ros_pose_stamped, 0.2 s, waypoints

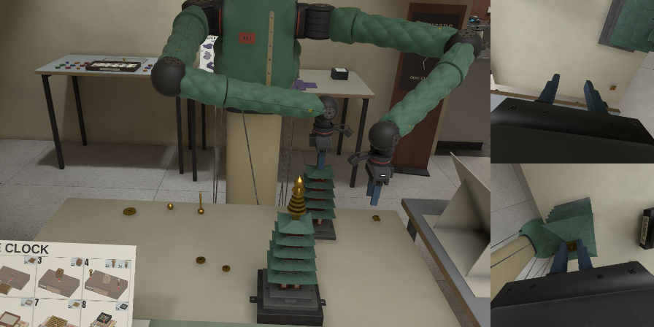R 536 236 268, -4 4 -100, 100 -3 -5, 18. L 701 378 242, 0 0 -100, -100 4 0, 47. Base. Camera 1816 -12 889, -90 -1 -44, -2 100 3
right_pose: {position: {x: 0.5358, y: 0.2357, z: 0.2677}, orientation: {x: -0.719, y: -0.695, z: 0.002, w: 0.030}}
right_gripper: {position: 0.0176}
left_pose: {position: {x: 0.7010, y: 0.3780, z: 0.2415}, orientation: {x: 0.694, y: -0.720, z: 0.002, w: 0.000}}
left_gripper: {position: 0.0471}
base: {forward: 0.0000, left: 0.0000, turn_left: 0.000}

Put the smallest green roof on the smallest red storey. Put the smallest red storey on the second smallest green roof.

right_pose: {position: {x: 0.5342, y: 0.2377, z: 0.2662}, orientation: {x: -0.719, y: -0.695, z: 0.001, w: 0.001}}
right_gripper: {position: 0.0077}
left_pose: {position: {x: 0.7010, y: 0.3782, z: 0.2415}, orientation: {x: 0.694, y: -0.720, z: 0.004, w: -0.001}}
